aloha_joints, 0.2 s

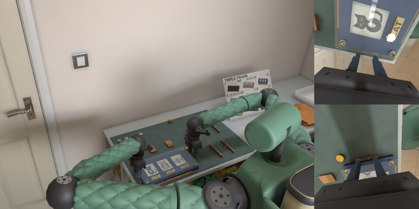R joints 90 34 -97 124 -94 85 1, 583 -17 50, 0 -2 -100, -100 1 0, 37. L joints 112 67 -122 129 88 -76 -30, 586 332 50, 1 2 -100, -100 1 -1, 37. Torso joints 500. Base. Camera -443 774 1188, 75 -40 -53, -47 -88 1
[1.948, 1.164, -2.130, 2.252, 1.530, -1.325, -0.527, 0.33, 1.577, 0.587, -1.696, 2.160, -1.639, 1.486, 0.017, 0.33, 0.500, 0.000, 0.000, 0.000]

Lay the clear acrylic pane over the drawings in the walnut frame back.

[1.937, 1.162, -2.127, 2.251, 1.533, -1.308, -0.526, 0.33, 1.568, 0.586, -1.694, 2.162, -1.651, 1.469, 0.017, 0.33, 0.500, 0.000, 0.000, 0.001]
